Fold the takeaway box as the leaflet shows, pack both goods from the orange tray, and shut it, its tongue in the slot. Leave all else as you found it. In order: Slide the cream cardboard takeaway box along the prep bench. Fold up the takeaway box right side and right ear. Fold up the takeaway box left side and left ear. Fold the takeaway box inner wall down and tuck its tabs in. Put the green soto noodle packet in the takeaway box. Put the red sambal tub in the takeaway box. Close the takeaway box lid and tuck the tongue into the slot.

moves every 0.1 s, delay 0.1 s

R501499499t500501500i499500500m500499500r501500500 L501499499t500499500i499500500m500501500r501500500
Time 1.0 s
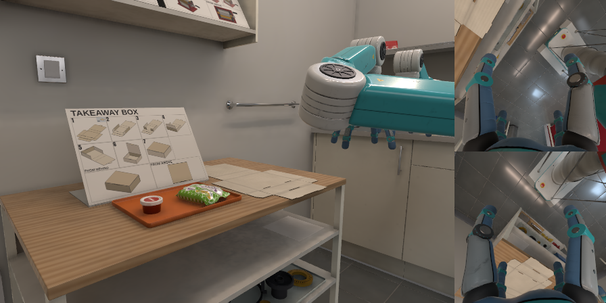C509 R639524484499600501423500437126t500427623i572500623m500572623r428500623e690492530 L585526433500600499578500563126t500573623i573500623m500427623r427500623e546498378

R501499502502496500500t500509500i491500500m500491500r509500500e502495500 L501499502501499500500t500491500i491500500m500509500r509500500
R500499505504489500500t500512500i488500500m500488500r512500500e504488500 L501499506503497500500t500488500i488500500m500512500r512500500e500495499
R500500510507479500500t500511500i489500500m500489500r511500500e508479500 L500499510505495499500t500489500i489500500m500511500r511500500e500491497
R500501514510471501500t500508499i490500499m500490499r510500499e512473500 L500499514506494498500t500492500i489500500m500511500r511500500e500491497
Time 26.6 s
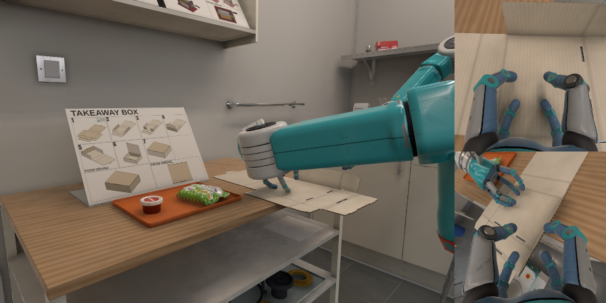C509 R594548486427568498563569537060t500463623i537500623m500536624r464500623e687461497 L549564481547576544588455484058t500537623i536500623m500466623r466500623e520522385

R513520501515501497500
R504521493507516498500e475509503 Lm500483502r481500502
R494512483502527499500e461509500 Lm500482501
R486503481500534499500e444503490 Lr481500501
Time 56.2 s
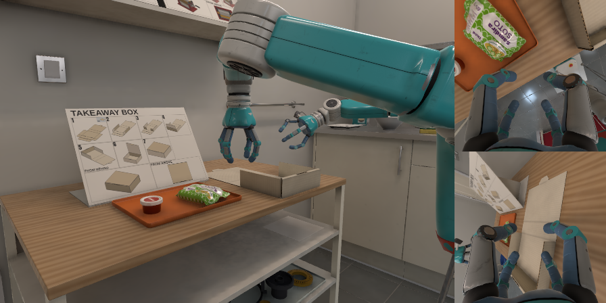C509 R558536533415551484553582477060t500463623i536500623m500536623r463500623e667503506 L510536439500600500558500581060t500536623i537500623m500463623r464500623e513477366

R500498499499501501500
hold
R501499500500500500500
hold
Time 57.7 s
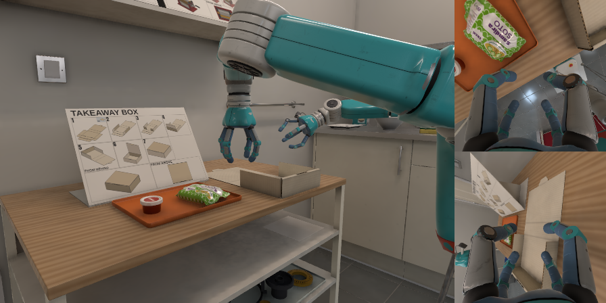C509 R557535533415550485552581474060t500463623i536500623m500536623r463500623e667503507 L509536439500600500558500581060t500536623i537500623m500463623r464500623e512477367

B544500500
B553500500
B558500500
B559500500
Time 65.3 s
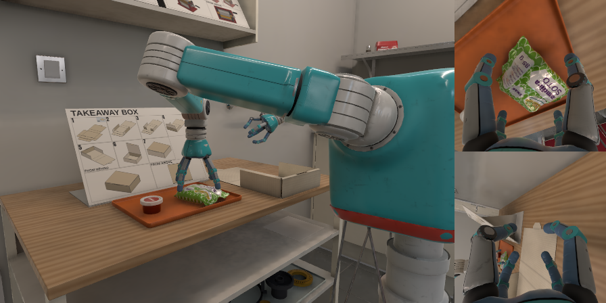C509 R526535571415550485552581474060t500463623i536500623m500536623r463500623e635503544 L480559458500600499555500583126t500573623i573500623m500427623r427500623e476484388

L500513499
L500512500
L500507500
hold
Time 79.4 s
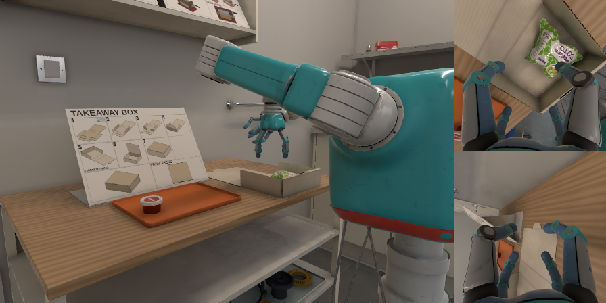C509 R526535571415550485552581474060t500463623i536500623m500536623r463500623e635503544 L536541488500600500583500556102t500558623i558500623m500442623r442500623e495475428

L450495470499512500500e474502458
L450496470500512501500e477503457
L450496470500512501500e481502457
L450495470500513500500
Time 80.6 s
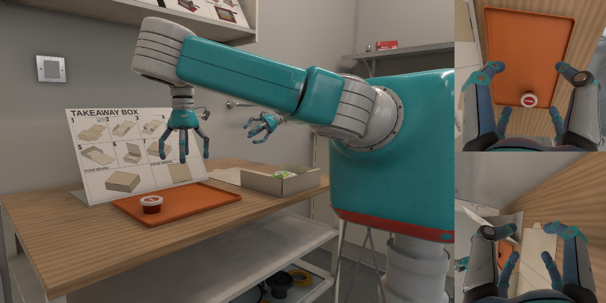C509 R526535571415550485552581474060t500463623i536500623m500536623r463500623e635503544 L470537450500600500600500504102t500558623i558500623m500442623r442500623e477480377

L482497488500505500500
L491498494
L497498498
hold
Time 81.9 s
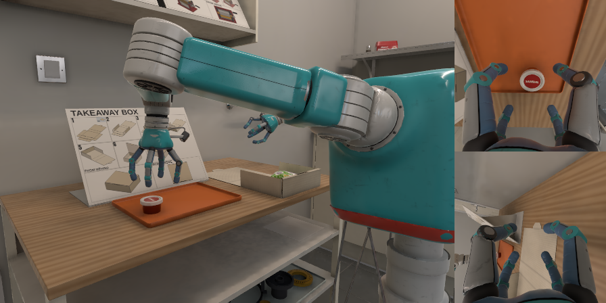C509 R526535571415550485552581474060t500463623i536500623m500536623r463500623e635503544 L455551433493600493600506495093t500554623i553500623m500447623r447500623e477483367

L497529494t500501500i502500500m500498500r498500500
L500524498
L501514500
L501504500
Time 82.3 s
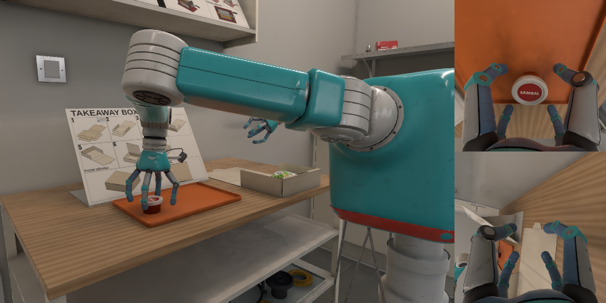C509 R526535571415550485552581474060t500463623i536500623m500536623r463500623e635503544 L454563431492599492600507495094t500554623i554500623m500447623r446500623e476488367

hold
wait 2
L500500499t500495500i496500500m500503500r504500500
L500501499t500487500i488500500m500511500r512500500
Li488500500m500511500
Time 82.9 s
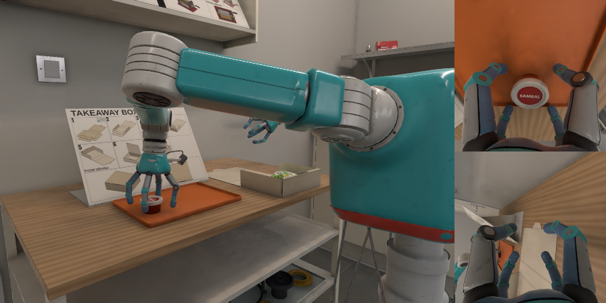C509 R526535571415550485552581474060t500463623i536500623m500536623r463500623e635503544 L454564431492599493600507495092t500552623i553500623m500447623r447500623e475488367

L501499500i488500500m500511500r512500500
Lt500496500i488500500m500512500r512500500
Lt500497500i488500500m500512500r512500500
Lt500489500i488500500m500512500r512500500
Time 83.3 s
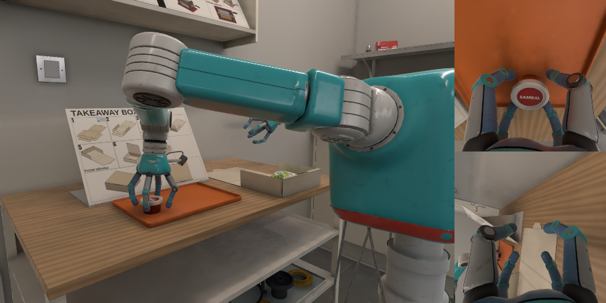C509 R526535571415550485552581474060t500463623i536500623m500536623r463500623e635503544 L454564431492599493600507495067t500541623i538500623m500461624r462500623e475489367

L500497499t500488500i495500500m500506500r506500500
L501491499t500490500i495500500m500506500r505500500
L501483499t500499499i494500498m500506498r506500498
L501476499t500497498i488500496m500512496r512500496
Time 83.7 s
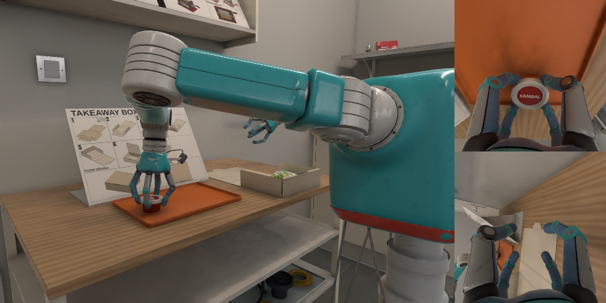C509 R526535571415550485552581474060t500463623i536500623m500536623r463500623e635503544 L454562431492599493600507495047t500530623i530500623m500469624r470500624e475488367

L501470500t500493497i483500494m500517494r517500494e503489497
L501465500t500491497e504486497
L501461499r516500494
L501466499
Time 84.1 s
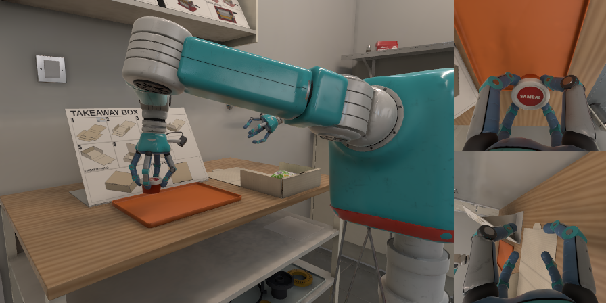C509 R526535571415550485552581474060t500463623i536500623m500536623r463500623e635503544 L454549431492599493600508495044t500529622i528500623m500472623r471500623e477484366

L501475499r516500494
L501486499
Li484501494r516501494
hold
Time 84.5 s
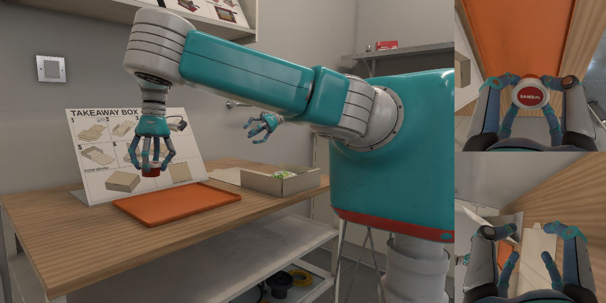C509 R526535571415550485552581474060t500463623i536500623m500536623r463500623e635503544 L454540431492599492600508495044t500529622i528500623m500472623r471500623e478481365

hold
L508499505
L517498511
L530498520
L540498527
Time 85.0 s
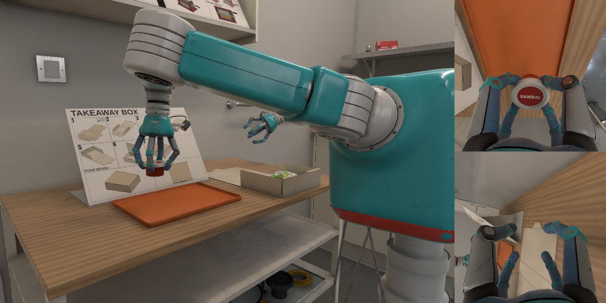C509 R526535571415550485552581474060t500463623i536500623m500536623r463500623e635503544 L458540433492599493600508495044t500529622i528500623m500472623r471500623e478481366

L546498531i484501494r516501494e498496528
L549498532i484501494r516501494e500493533
L550498533i484501494r516501494
L550498533i484502494r516502494
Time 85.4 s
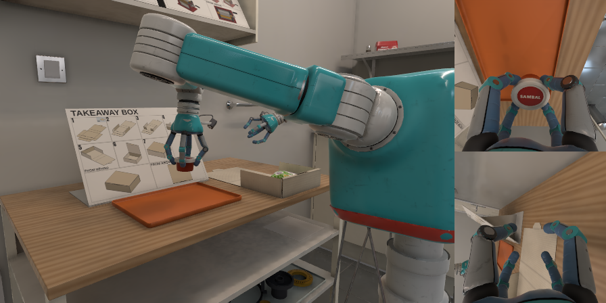C509 R526535571415550485552581474060t500463623i536500623m500536623r463500623e635503544 L476540446492599493600508495044t500529622i528500623m500472623r472500623e477479378

L549498532i484502494r516502494
L549498532i484502494r516502494
L550498533i484502494r516502494e512496546
L550498533i484502494r516502494e516496547
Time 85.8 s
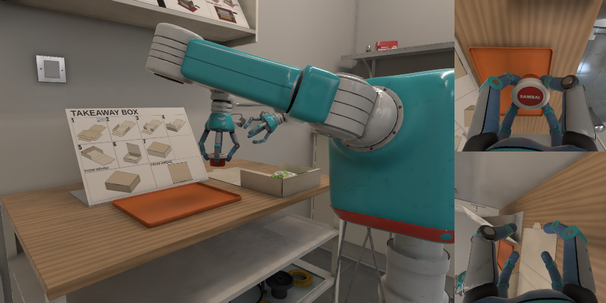C509 R526535571415550485552581474060t500463623i536500623m500536623r463500623e635503544 L498540461492599493600508495044t500529622i528500623m500472623r472500623e479478396

L549498532i483502494r516502494e519497546
L549499532t500493498i483502494r516502494e523497545
L549501532i483502494r516502494
L546505530500500499500i483502494r516502494
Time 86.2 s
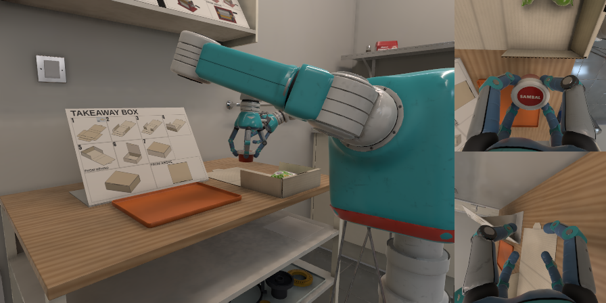C509 R526535571415550485552581474060t500463623i536500623m500536623r463500623e635503544 L519540475492599493600508495044t500529622i528500623m500472623r472500623e487476417

L533515522i483502494r516502495
L520526513i483502494r516502495
L509532505i483503494r516503494
L502533501i483503494r516503494
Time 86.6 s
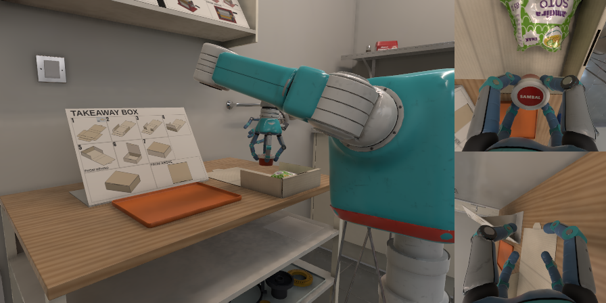C509 R526535571415550485552581474060t500463623i536500623m500536623r463500623e635503544 L533545485492599492600507495044t500529622i528500623m500472623r472500623e496480431

L500530500i483503494r516503494
L500526499i483503494r516503494
L500519499i483503494r516503494
L500514499i483503494r516503494
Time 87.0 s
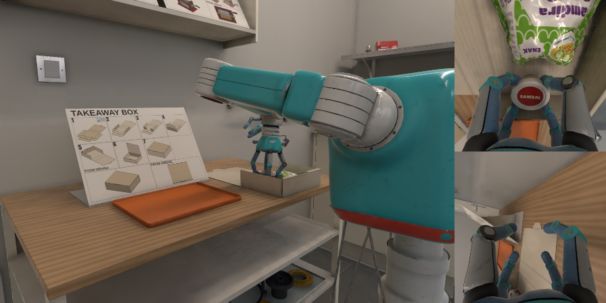C509 R526535571415550485552581474060t500463623i536500623m500536623r463500623e635503544 L534561486493599492600507495044t500529622i528500623m500472623r472500623e496488434

Li483503494r516503494
L501501499i483503494r516503494
Li484503494r516503494
Li484503494r516503494
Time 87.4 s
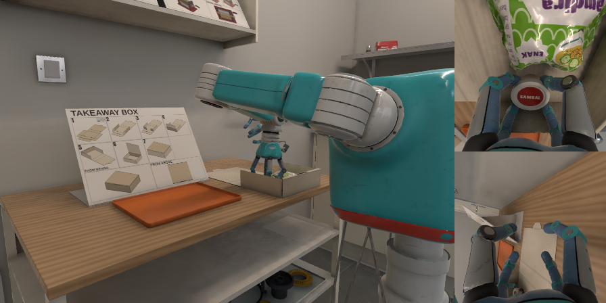C509 R526535571415550485552581474060t500463623i536500623m500536623r463500623e635503544 L534565486493599493600507495044t500529622i528500622m500472623r472500623e496490434

R500501499t500496500i505500500m500505500r496500500 Lt500495498i487502496m500512496r513502496
R499512498497501499500t500495500r495500500 Lt500498500i496501499m500504499r504501499
R497526497493503498500 L500499500t500501500i501500500m500499500r499500500
R495541496489504498500 L500498500t500502500i502500500m500498500r498500500
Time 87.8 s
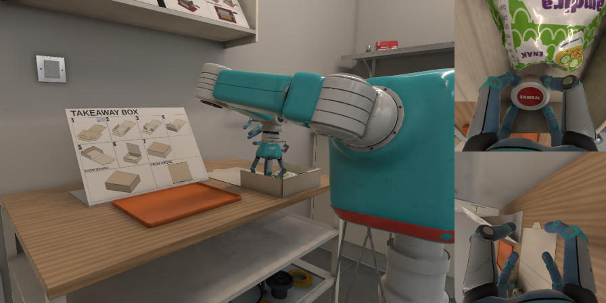C509 R526538570415550484552580472066t500460623i539500623m500539623r461500623e635505544 L534565486493599493600507495045t500529622i529500622m500471623r471500623e496490434

R494548495488505498500 L501497499500500501500t500503500i503500500m500497500r497500500
R495542495490504498500m500501500 L501497499t500504500i504500500m500496500r496500500
R497528496493503498500 L501495499t500509500i510500500m500490500r490500500
R499514498496502499500 L500487499t500508501
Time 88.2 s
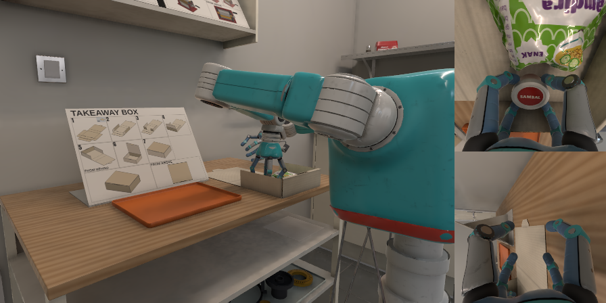C509 R523556568415550482553573456069t500459623i541500623m500541623r459500623e630516541 L534564486492599493600508495051t500533622i532500623m500468623r468500623e496490434

R500504499 L501477499t500506501i507500500m500493500r493500500
L505468495500500499500e501480495
L510465489501500499500
L520475477503500497500t500501500
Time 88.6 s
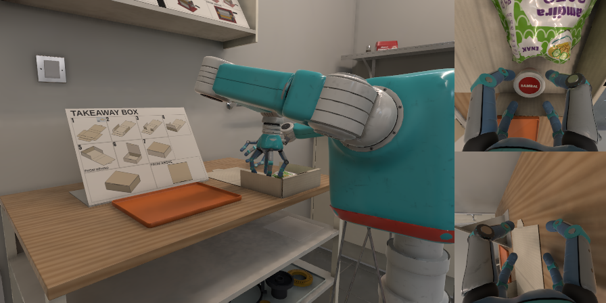C509 R523561568416550481553571453070t500458623i541500623m500541623r459500623e628519540 L535556485492599493600507495068t500541623i540500623m500460623r459500623e496485433

L531489466504500496500m500499500
L533498463504500496500
L530504467503500496500
L520514479502500497500
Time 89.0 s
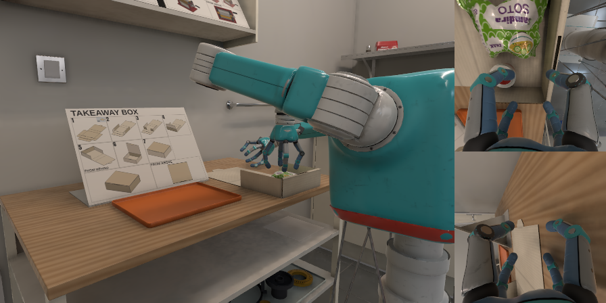C509 R523561568416550481553571453070t500458623i541500623m500541623r459500623e628519540 L546550473497600498600503496069t500541623i541500623m500459623r459500623e494479428

L509523490
L502526497
L500522499
L500513499
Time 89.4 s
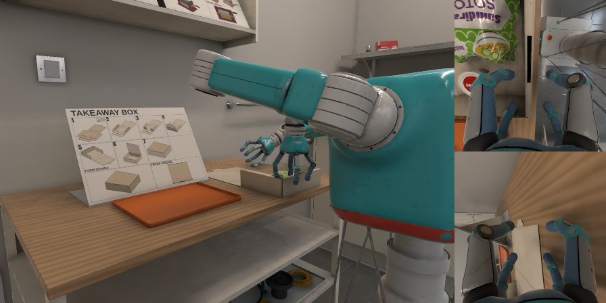C509 R523561568416550481553571453070t500458623i541500623m500541623r459500623e628519540 L552558467500600500600500496069t500541623i541500623m500459623r459500623e493484429

hold
hold
hold
hold
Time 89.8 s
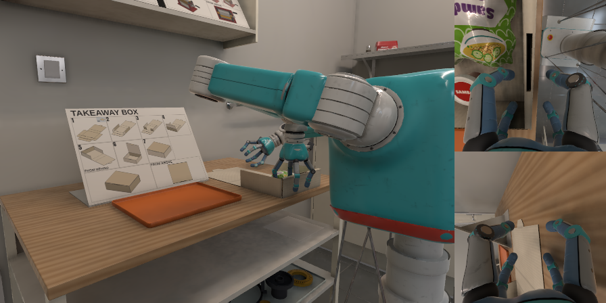C509 R523560568416550481553571453070t500458623i541500623m500541623r459500623e628518540 L552562467500600500600500496069t500541623i541500623m500459623r459500623e493486430

hold
R500498500
hold
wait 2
L500499500t500492500i492500500m500508500r508500500e502498501
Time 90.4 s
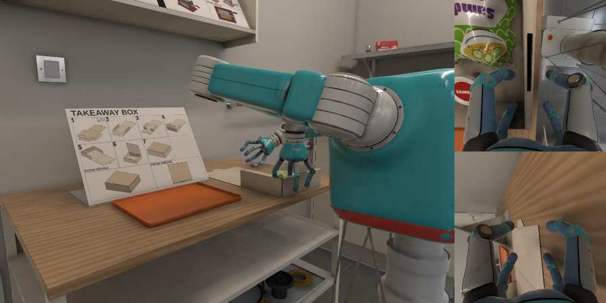C509 R523560568416550481553571453070t500458623i541500623m500541623r459500623e628518540 L552562467500600500600500496069t500541623i541500623m500459623r459500623e493486430

L499499501500501500500t500488500i488500500m500512500r512500500e502498501
Lt500488500m500512500r512500500
L500498500t500488500i489500500m500512500r512500500
Lt500488500i489500500m500512500r512500500
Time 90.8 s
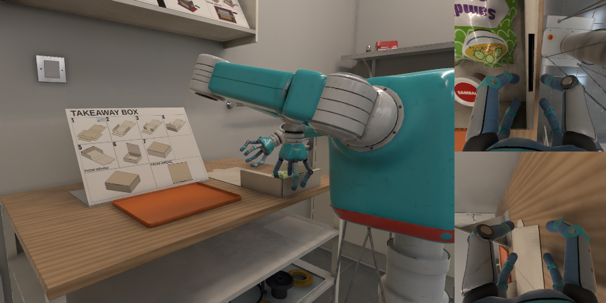C509 R523560568416550481553571453070t500458623i541500623m500541623r459500623e628518540 L551562467500600500600500495047t500530623i530500623m500469623r470500623e493485430

Lt500488500i489500500m500512500r512500500
Lt500488500i489500500m500512500r512500500
L501499499t500495500i489500500m500511500
L504499495t500497500i495500500m500506500r506500500
